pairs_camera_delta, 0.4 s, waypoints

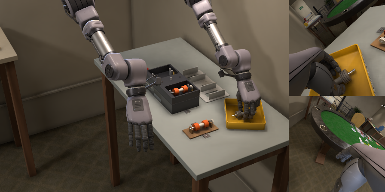R 3 133 1542, 2 84 55, 18 54 -82, 96, tips 15 -12 123, 26 105 124, 5 106 125, -16 106 122, -40 102 103. L 398 71 1881, 2 84 55, -29 -52 80, 30, tips 15 -24 124, 22 -69 125, 5 -70 125, -11 -40 66, -27 -38 59. Base. Camera 1124, -2 -84 -55

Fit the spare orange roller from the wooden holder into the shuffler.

R: position x=+0 y=+0 z=+0 | L: position x=-17 y=-31 z=-28 rotation rx=+0.1 ry=-1.0 rz=-1.0 grip=-1 thumb thumb_x=+0 thumb_y=-1 thumb_z=+0 index index_x=+0 index_y=+0 index_z=+0 middle middle_x=+0 middle_y=+1 middle_z=+0 ring ring_x=+0 ring_y=+0 ring_z=+0 little little_x=+0 little_y=+0 little_z=+0 | base forward=+0 left=+0 turn_left=+0.0
